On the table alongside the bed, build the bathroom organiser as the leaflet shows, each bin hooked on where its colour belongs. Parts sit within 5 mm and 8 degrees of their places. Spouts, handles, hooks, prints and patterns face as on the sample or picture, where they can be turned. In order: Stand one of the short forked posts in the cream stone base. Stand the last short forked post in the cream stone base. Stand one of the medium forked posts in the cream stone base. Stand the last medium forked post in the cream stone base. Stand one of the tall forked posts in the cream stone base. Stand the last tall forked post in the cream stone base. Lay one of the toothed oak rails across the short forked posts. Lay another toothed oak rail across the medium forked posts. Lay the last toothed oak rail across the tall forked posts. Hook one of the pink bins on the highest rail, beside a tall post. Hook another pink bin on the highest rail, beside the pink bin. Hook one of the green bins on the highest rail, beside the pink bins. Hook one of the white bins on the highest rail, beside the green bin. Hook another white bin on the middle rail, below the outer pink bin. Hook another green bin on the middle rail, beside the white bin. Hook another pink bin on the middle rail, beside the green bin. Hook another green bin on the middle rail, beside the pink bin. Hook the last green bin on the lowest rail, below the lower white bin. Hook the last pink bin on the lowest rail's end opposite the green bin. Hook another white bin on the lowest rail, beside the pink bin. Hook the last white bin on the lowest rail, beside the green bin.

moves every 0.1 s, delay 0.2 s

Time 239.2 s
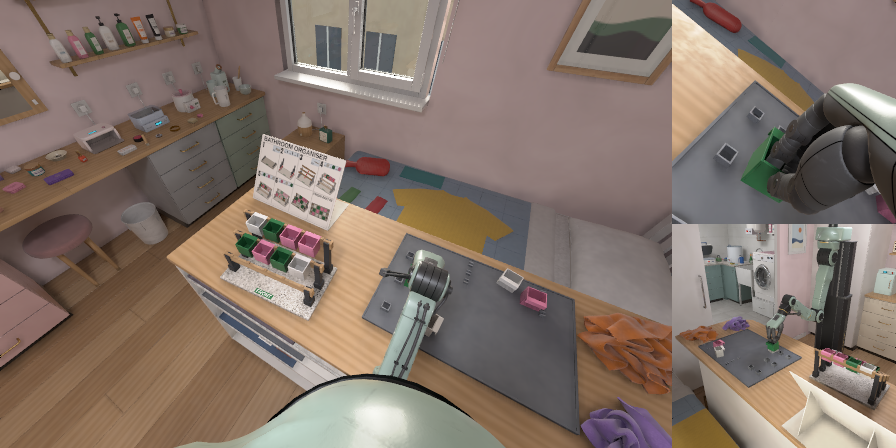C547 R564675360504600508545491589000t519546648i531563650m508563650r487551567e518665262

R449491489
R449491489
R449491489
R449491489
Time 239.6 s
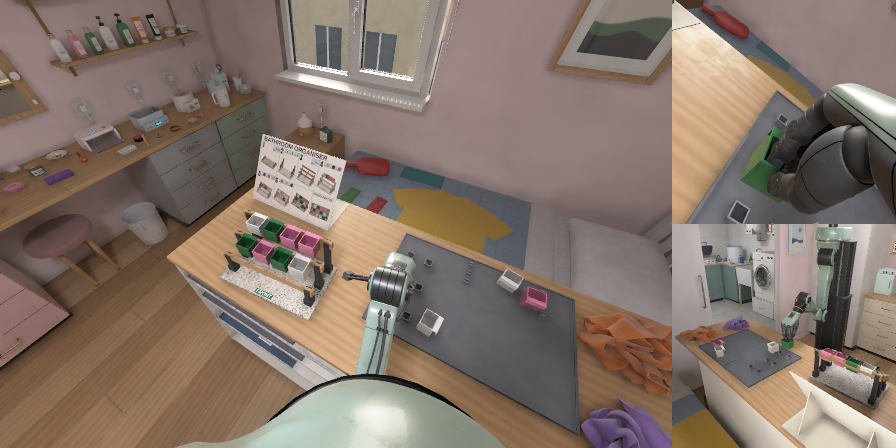C547 R542670355504600508547491588000t519546648i531563650m508563650r487551567e512666254

R449491489
R449491489
R449492490
R448493491499500500500
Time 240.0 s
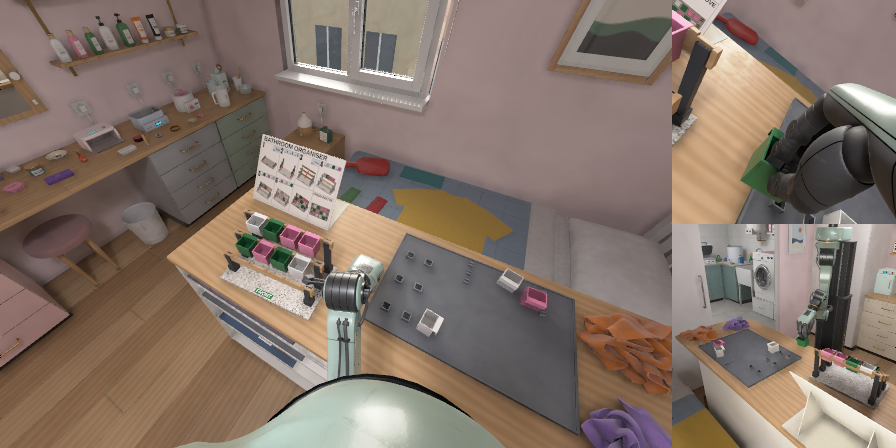C547 R519666350504600508547490588000t519546648i531563650m508563650r487551567e509667250

R447494492
R447495493499500501500
R447497495
R447501497
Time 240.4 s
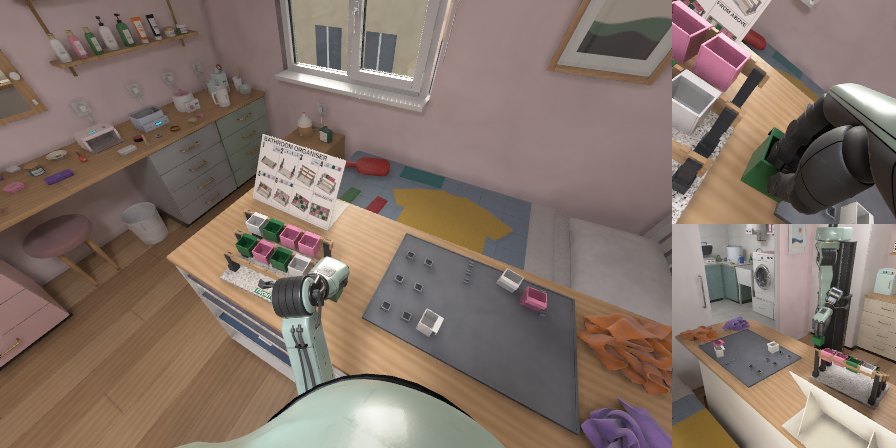C547 R497663346505600508547490588000t519546648i531563650m508563650r487551567e507666253

R451510504
R457519511
R470526517
R483529518
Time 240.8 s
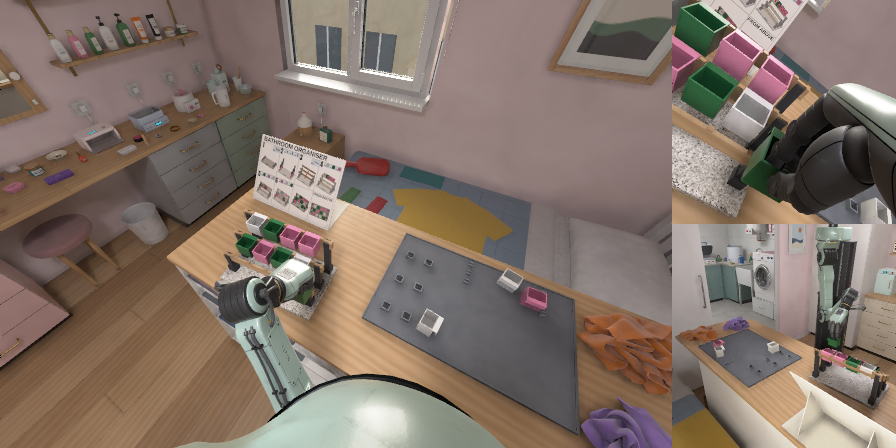C547 R475664345505600508547491588000t519546648i531563650m508563650r487551567e500665259

R493523512
R498514504
R500507500
hold
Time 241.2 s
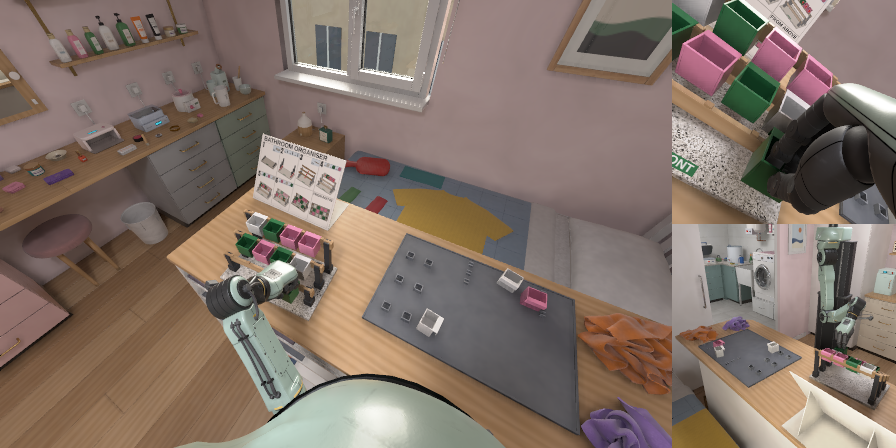C547 R466675351505600507547492588000t519546648i531563650m508563650r487551567e498665260

hold
hold
hold
R501501502502499500500
R502503504504498500500
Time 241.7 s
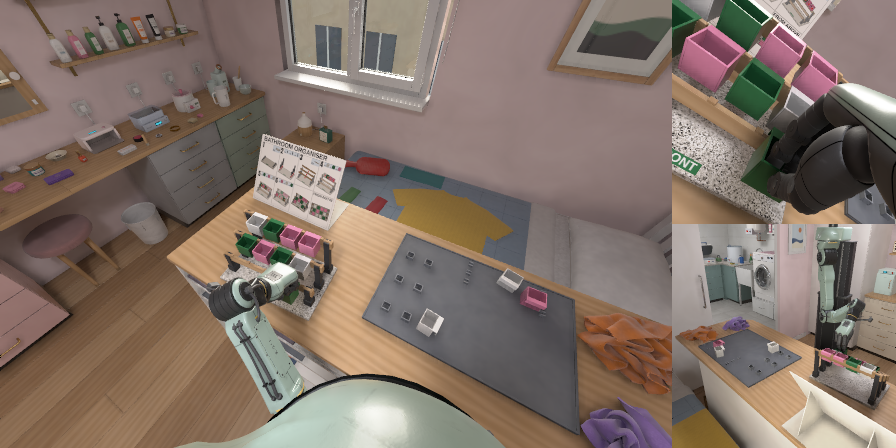C547 R465677351504600507547492588000t519546648i531563650m508563650r487551567e499665259

R503505505503498500500
R503505505502498501500
R502506503502499501500
R501508501
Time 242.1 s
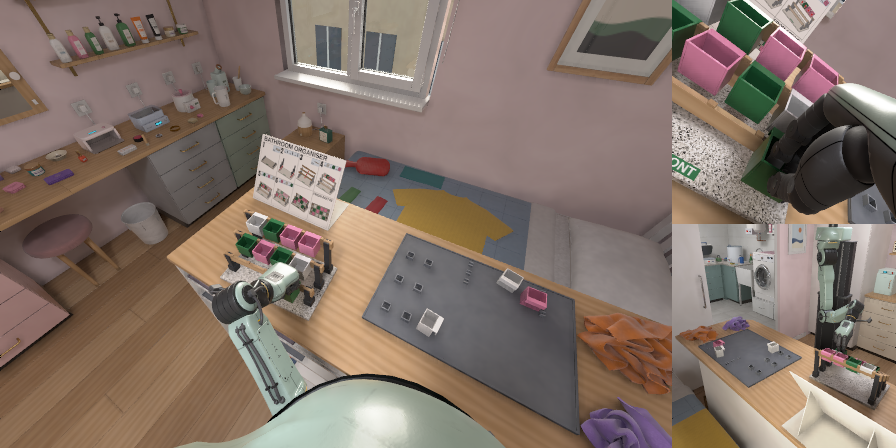C547 R466678353504599511545488589000t519546648i531563650m508563650r487551567e500665258

R500508500
R500508500
R499507499
R499505499
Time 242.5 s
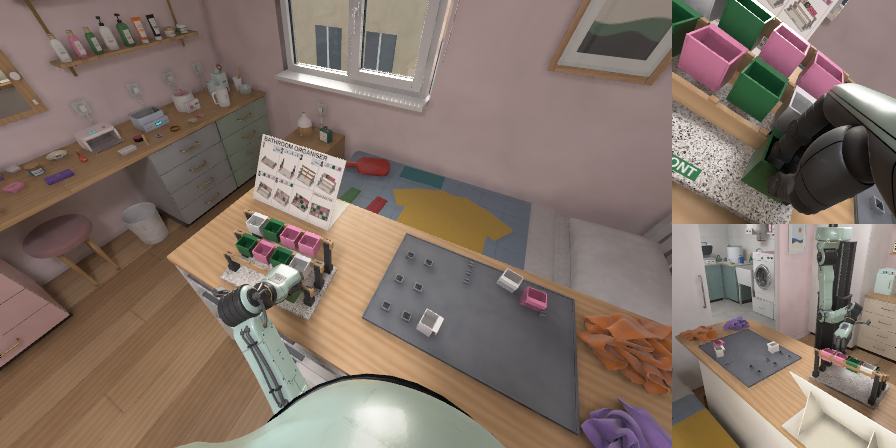C547 R467681354503599513544487589000t519546648i531562650m508563649r487551567e502666256

hold
hold
hold
Rt501507498i499497499m500497499
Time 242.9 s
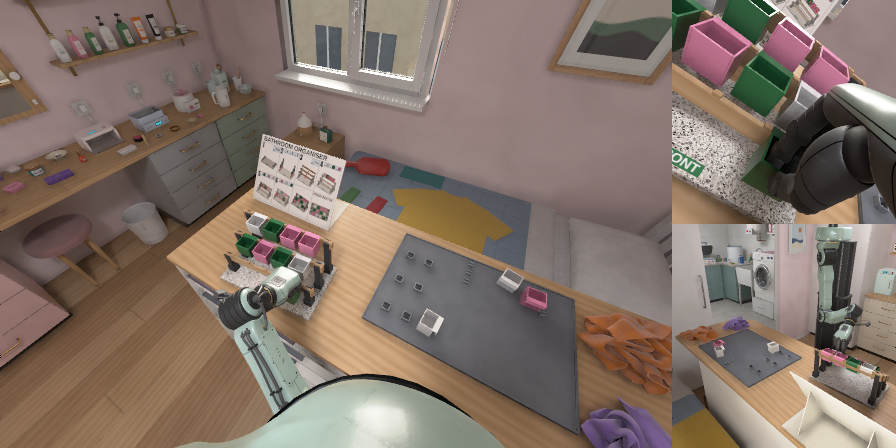C547 R466684354503599513544487589000t519546648i531563650m508563649r487551567e502666255

Rt500499500i500499500m500499500
Ri500501500m500501500
hold
Rt500500499i500501500m500501500
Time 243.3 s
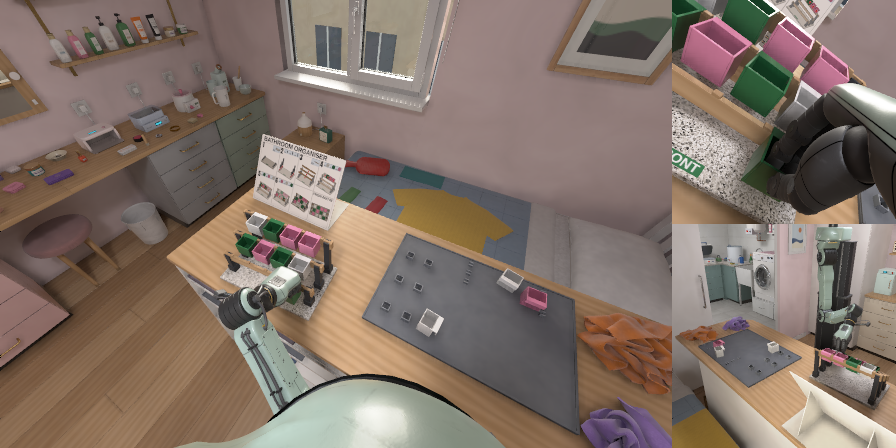C547 R466683354503599513544487589000t519544648i531563650m509564650r487551567e502666255

Rt500499500i500501500m500502500
Rt500495500i500505500m500506500r500500501
Rt500494501i500508500m500507500r500498506
Rt500496500r500497508
R500501500t500499500r500497508
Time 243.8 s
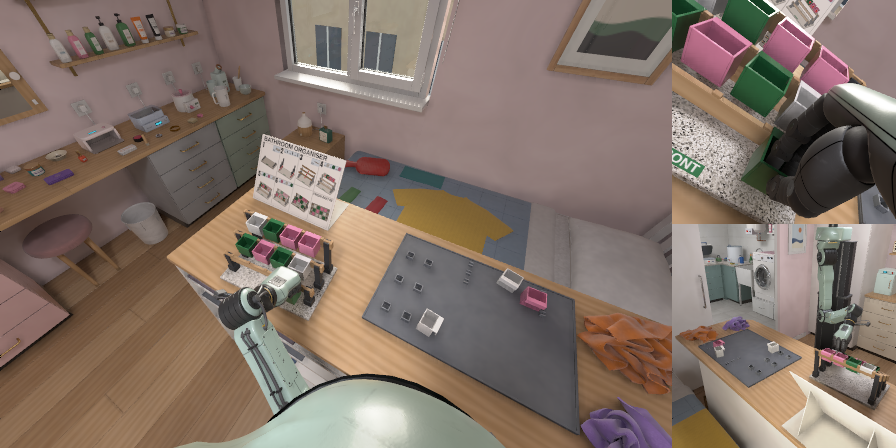C547 R466683354503599513544487589005t519542648i531565650m509567650r487551567e502666255

R501495500m500503500r500499506
R501485499t500501500m499503500r500500504
R507478493
R518475481499500499500m500500501
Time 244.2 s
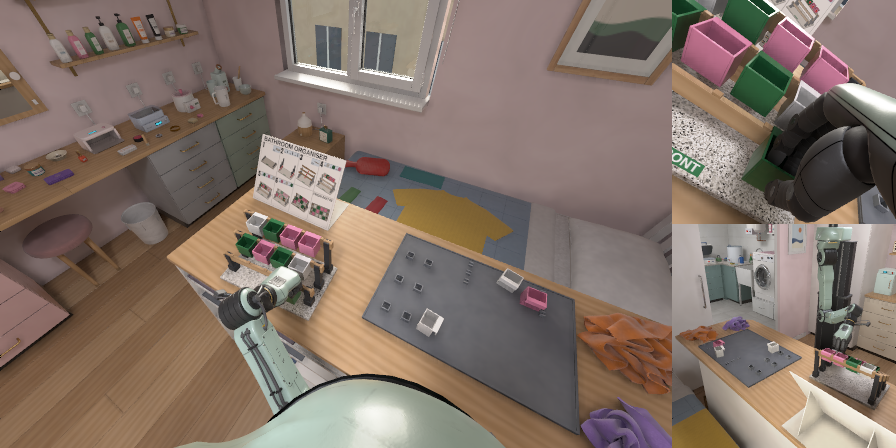C547 R466683354503599513544487589015t519538648i531572650m509572650r487548577e502666255

R532478478m500499500r500500501
R544485484499500499500
R553492492499501498500
R555497498499502498500
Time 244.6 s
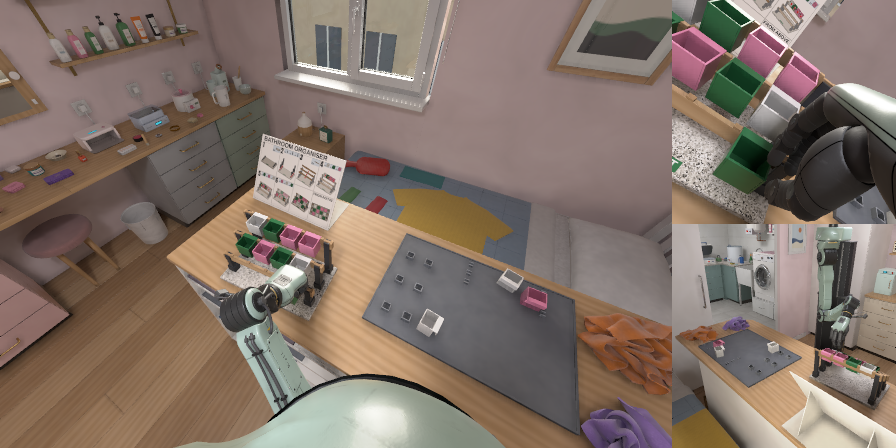C547 R474673347504599512544487589015t519539648i531572650m508573650r487548579e505666252

R554500501499501498500
R553500502499501497500
R553501503499502497500
R552502505
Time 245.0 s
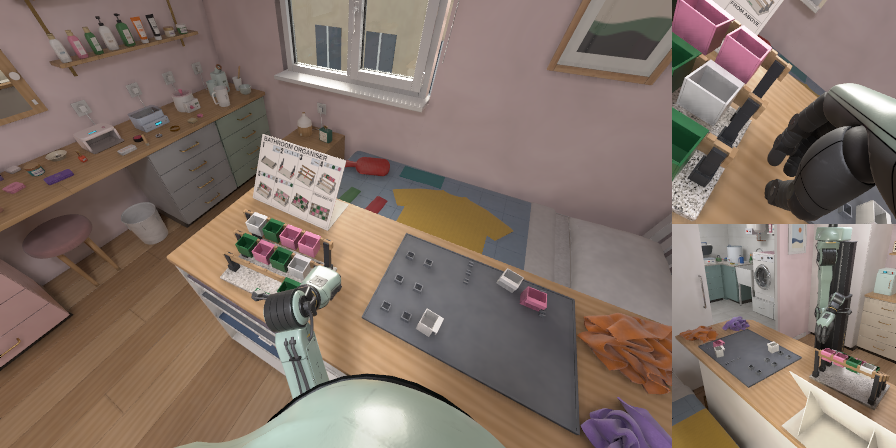C547 R498671345505599511545488589014t519539648i531572650m508573650r487548580e510667244

R552502506499501498500
R552503506499501497500
R552503507499501497500
R553503507499501497500
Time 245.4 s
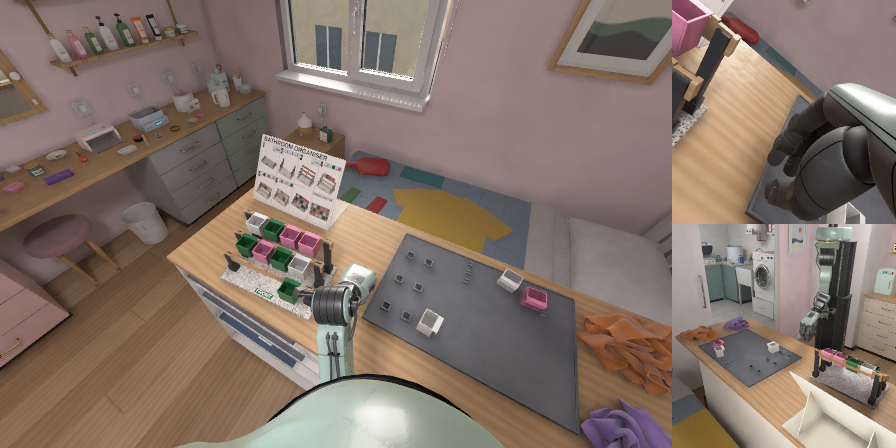C547 R521671347508599508546489588014t519539648i531572650m508573650r487548580e510667243

R555503508499502497500
R555504508
R555504508500501498500
R555503508499501497500
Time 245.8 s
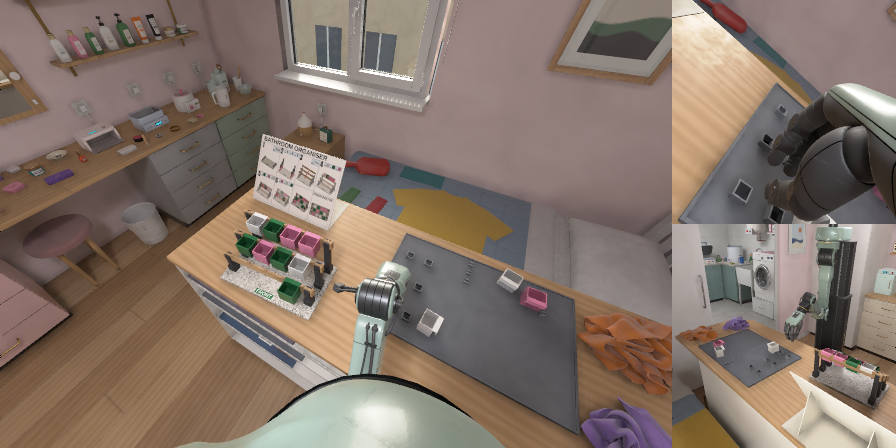C547 R545673350511599506547489588014t519539648i531572650m508573650r487548580e511667248

R555503508
R555504508499502498500
R555504508499502498500
R555504508499501497500
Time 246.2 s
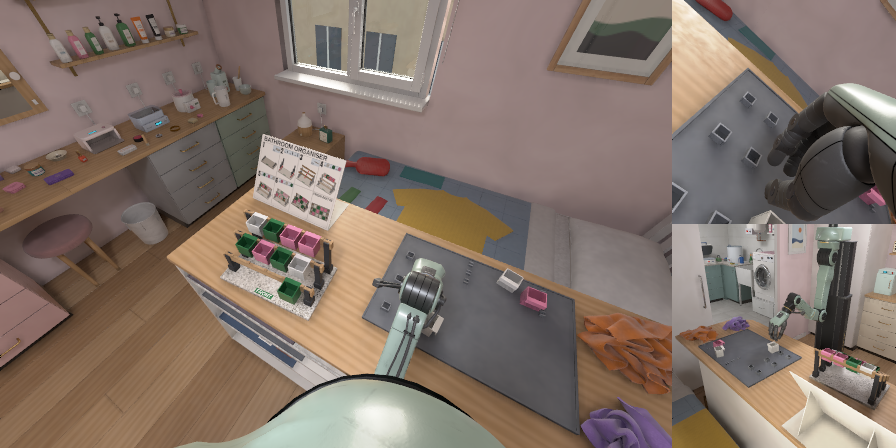C547 R569674353513599505548490587014t519539648i531572650m508573650r487548580e516666257

R554504507
R554504507500501498500
R555504507499502498500
R555504508499501498500
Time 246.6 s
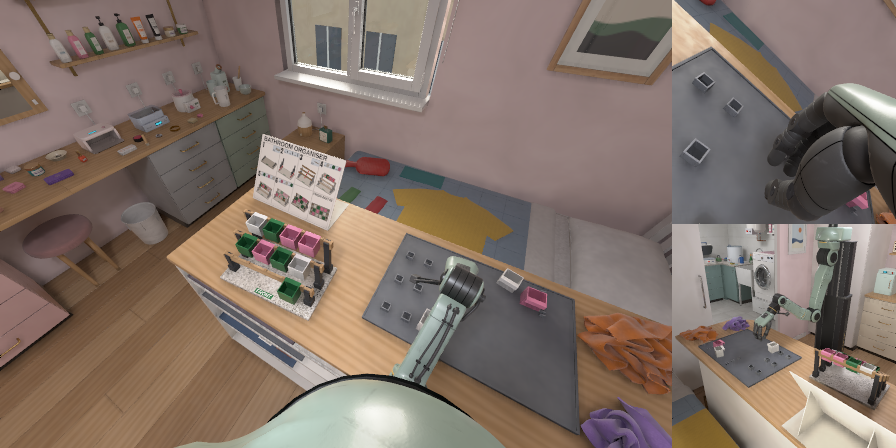C547 R593676355515599503549490587014t519539648i531572650m508573650r487548580e527663266

R555504508499501497500
R555504507
R554504507499501498500
R555504507499501498500
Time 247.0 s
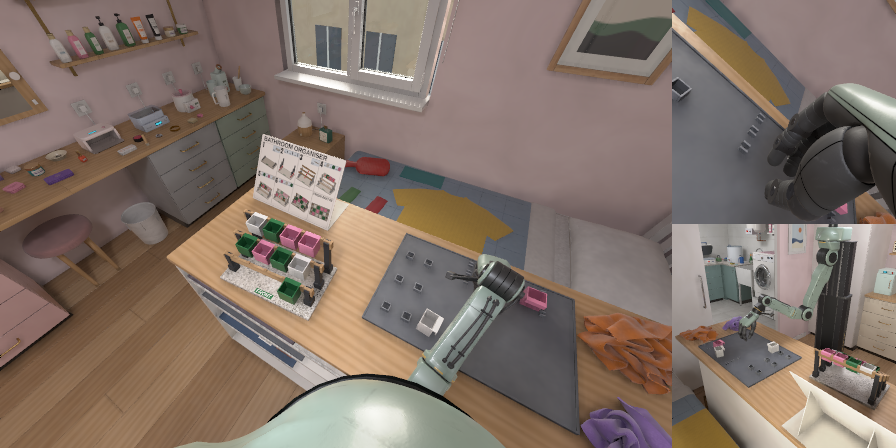C547 R617678358517598501550491586014t519539648i531572650m508573650r487548580e540658274

R555504507500501498500
R554504507500501497500
R553505507499501497500
R548505506
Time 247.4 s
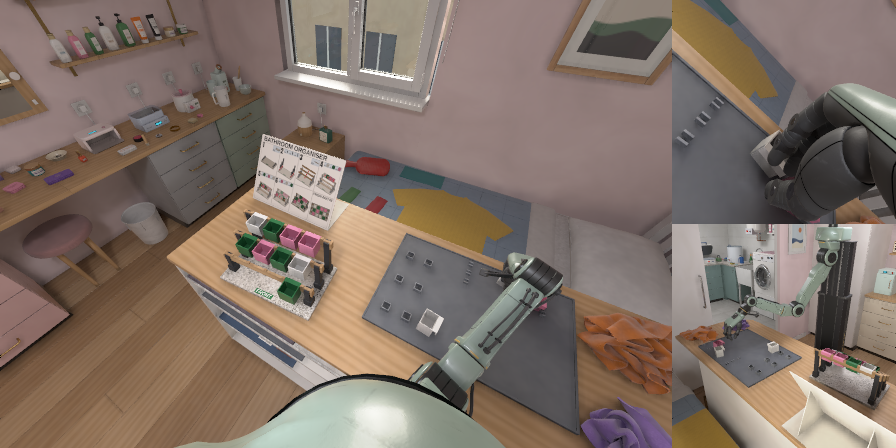C547 R642680360519598499551491586014t519539648i531572650m508573650r487548580e555649281

R543504506500501498500
R535506504
R526508504
R514507503
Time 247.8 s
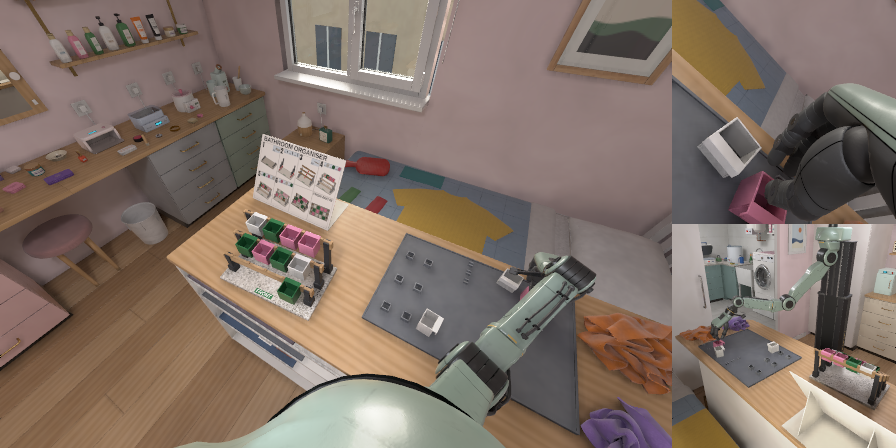C547 R663682362521598497552491585014t519539648i531572650m508573650r487548580e569636287

R504503502500500499500
R499501502
hold
hold
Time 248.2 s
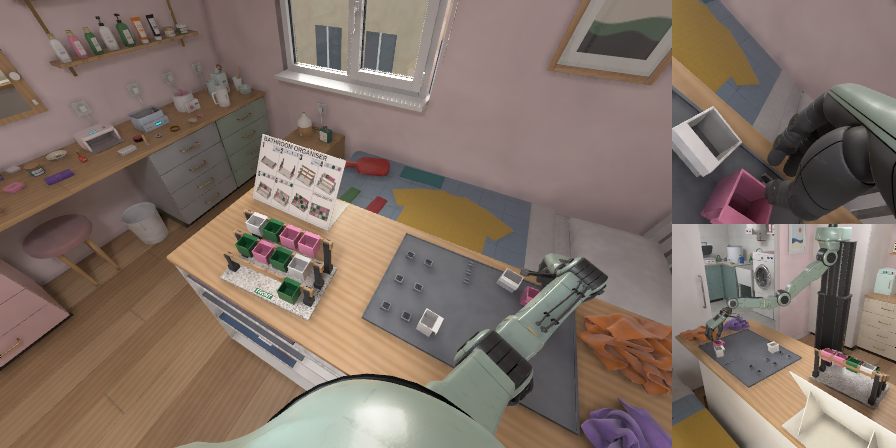C547 R671685363522598497552491585014t519539648i531572650m508573650r487548580e575629289

hold
R500509501
R499518501500501499500
R499521501
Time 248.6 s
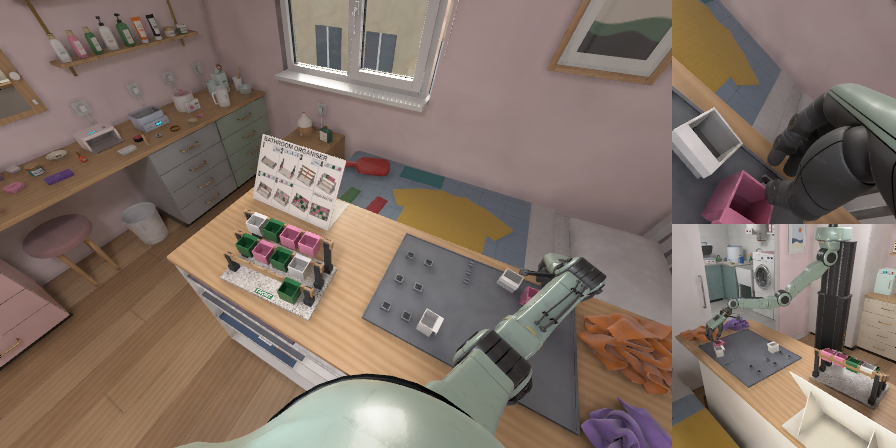C547 R671685363522597497552491585014t519539648i531572650m508573650r487548580e575630289

R500518500t500501500i500497499m500499500
R500513500t500504500i500494499m500496500
R500510500t500504500i500494500m500496500
R500505500t500504500m500495500
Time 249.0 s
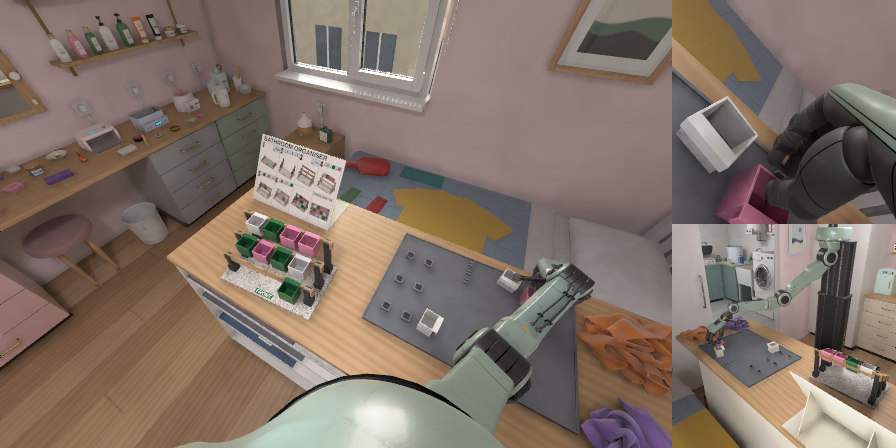C547 R671693364523597497553491585014t519539648i531572650m508572650r487548580e575629289

Rt500504500i499495500m500495500
Rt500504500i499495500m500495500
Rt500504500m500495500
Rt500503499i500499499m500499499
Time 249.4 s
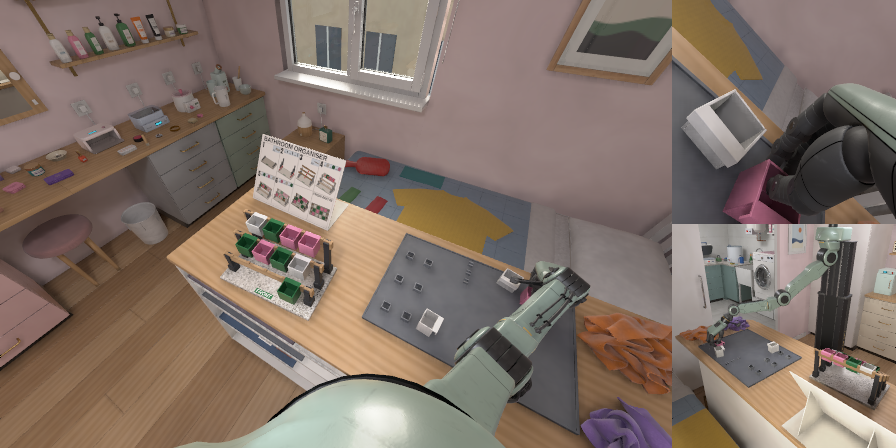C547 R671696364523597497553490584003t520544649i531565650m508567650r487548580e575629290

Rt501508497i499497498m500498498r500500497
R499499499t501513495i499494497m500496497r500500496
R496491497500498500500t501513495m500494497
R491484494500496499500i498493498r500500496
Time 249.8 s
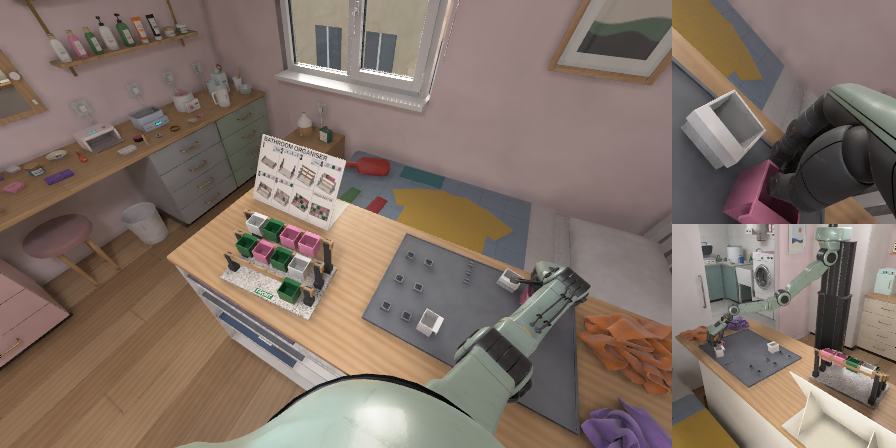C547 R671696364523597497553490584000t519546649i531564650m508565650r487548579e575629290

R484483490500494498500t501512496
R479486486500492497500r500500497
R477488485500491497500r500501497
R474487484501490497500
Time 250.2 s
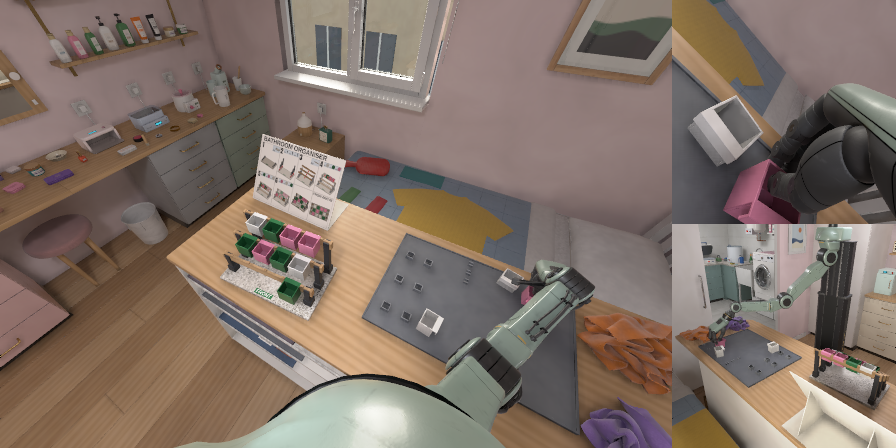C547 R667690361525597498548489587000t520546648i530563650m509565649r487548574e571635286

R470485482500488497500r500501497
R466485481500487497500
R461483482500485497500r500501497
R454482483500483497500
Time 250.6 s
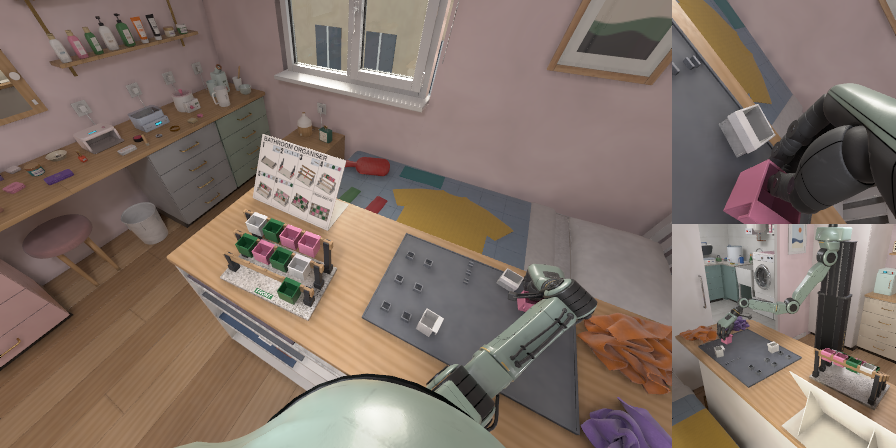C547 R656684354530595503533486594000t519546648i530563650m509564649r487549570e561647277

R450482487500483497500
R449483492499483498500r500502499
R448485497499483499500
R447487501499483500500
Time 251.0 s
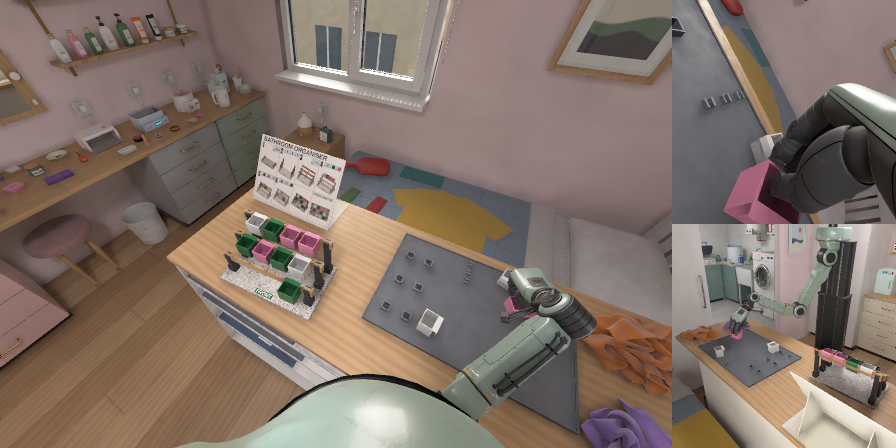C547 R637676347535593512509484598000t519546648i530563650m509564649r487550568e549656269

R447489505498484500500
R447489508498485500500
R447491510498485501500
R447491510498485501500
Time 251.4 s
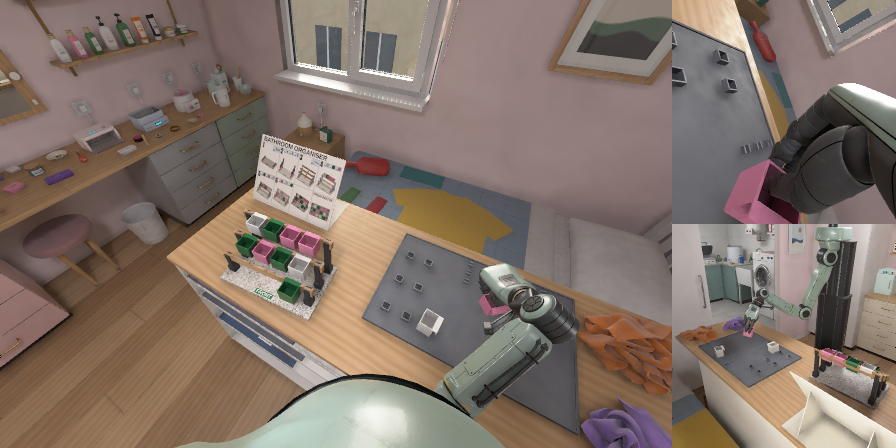C547 R614670347534592518484486598000t519546648i530563650m509564649r487552567e541660266

R447492511499485502500
R447493512499486502500
R447494512499486502500
R447494512499486502500
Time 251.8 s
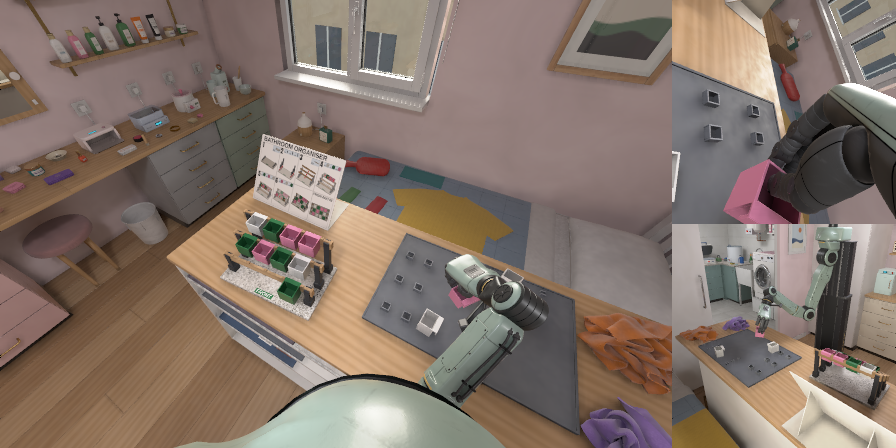C547 R590666351529593523463488592000t519546648i530563650m509564649r487552567e534662266

R447494512499487501500
R447494511499487501500
R447495510499486502500
R447495510500486502500
